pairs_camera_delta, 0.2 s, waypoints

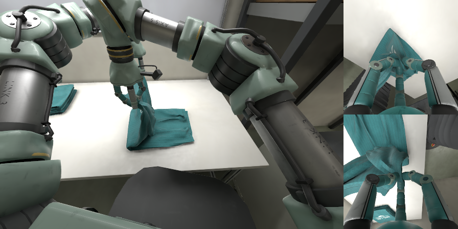R -133 -37 401, -4 72 70, -59 55 -60, 3, tips 0 -10 142, 8 5 143, -7 4 143. L -163 -192 560, -4 71 70, 22 -68 70, 1, tips 0 12 144, 6 -5 142, -4 -6 141. Base. Camera 500, 0 -72 -70

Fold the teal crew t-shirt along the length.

R: position x=+17 y=+5 z=+28 rotation rx=-0.1 ry=-1.4 rz=+1.4 grip=+20 thumb thumb_x=+0 thumb_y=+21 thumb_z=-14 index index_x=-29 index_y=-16 index_z=-25 middle middle_x=+28 middle_y=-17 middle_z=-26 | L: position x=+20 y=+5 z=+27 rotation rx=+0.9 ry=-1.7 rz=+1.8 grip=+23 thumb thumb_x=+0 thumb_y=-25 thumb_z=-16 index index_x=-26 index_y=+16 index_z=-24 middle middle_x=+24 middle_y=+18 middle_z=-23 | base forward=+0 left=+0 turn_left=+0.0
